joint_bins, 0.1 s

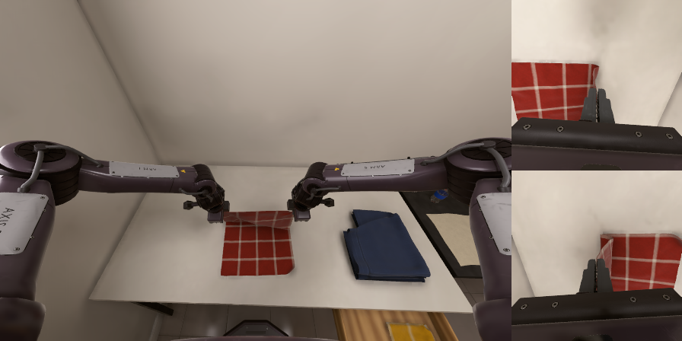R joints 93 32 -125 95 -47 -16 60, 534 -158 999, 30 0 -95, -95 -2 -30, 2. L joints 90 29 -123 93 -49 -18 63, 531 141 991, 30 1 -95, 95 2 30, 2. Torso joints 933. Base. Head 0 46. Camera 139 0 1645, 69 0 -72, 0 -100 0

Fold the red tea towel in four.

121 132 132 131 129 119 126 8 126 129 126 132 132 121 129 8 128 128 128 128 128 128
